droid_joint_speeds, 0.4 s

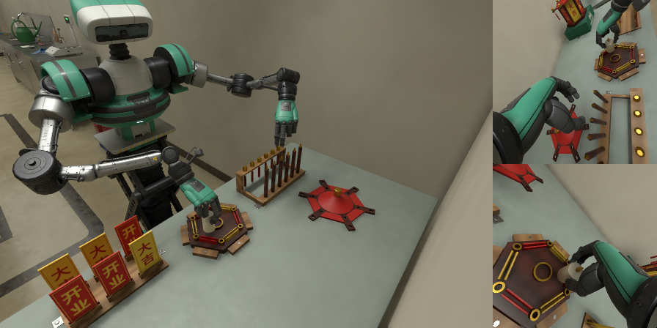R joints 60 37 -75 105 27 -70 57, 522 -68 100, 9 -6 -99, 98 20 8, 31, tips 15 23 124, 24 68 125, 7 68 125, -10 43 56, -22 41 51. L joints 56 53 -35 88 87 -80 -32, 535 272 245, 0 -1 -100, -58 81 -1, 40, tips 15 -19 124, 24 -74 125, 6 -74 125, -10 -40 66, -22 -39 60. Torso joints 348. Base. Camera 1018 -415 689, -57 61 -55, 73 68 -1

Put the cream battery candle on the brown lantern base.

[-0.02, -0.29, -0.06, -0.02, -0.17, -0.19, 0.10, 0.84, 0.000, 0.000, 0.000, 0.000, 0.000, 0.000, 0.000, 0.000, 0.000, 0.000, 0.000, 0.000, 0.000, 0.000, 0.000, 0.00, 0.00, 0.00, 0.00, 0.00, 0.00, 0.00, 0.58, 0.000, 0.000, 0.000, 0.000, 0.000, 0.000, 0.000, 0.000, 0.000, 0.000, 0.000, 0.000, 0.000, 0.000, 0.000, 0.000, 0.000, 0.000, 0.000]
